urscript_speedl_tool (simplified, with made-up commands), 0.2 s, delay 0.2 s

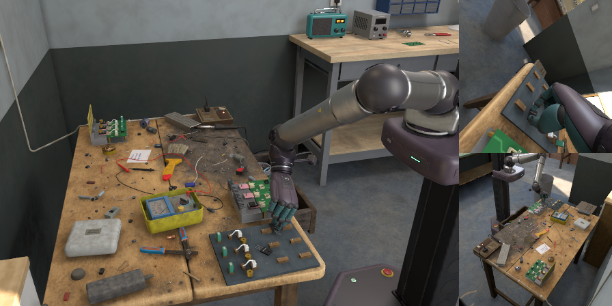R 125 680 901, -33 94 -9, 30 1 -96, 2, tips 14 35 124, 17 59 125, 7 45 63, -10 42 56, -22 41 51. Base. Camera 714, 0 46 89, 100 1 0

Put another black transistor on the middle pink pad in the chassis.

speedl(in_tool([0.007, 0.044, 0.020, -0.02, 0.96, 0.02]), a=5)
rq_move(255)
set_thumb([0.000, 0.000, 0.000])
set_index([0.000, 0.000, 0.000])
set_middle([0.000, 0.000, 0.000])
set_ring([0.000, 0.000, 0.000])
set_little([0.000, 0.000, 0.000])
set_base([0.000, 0.000, 0.00])
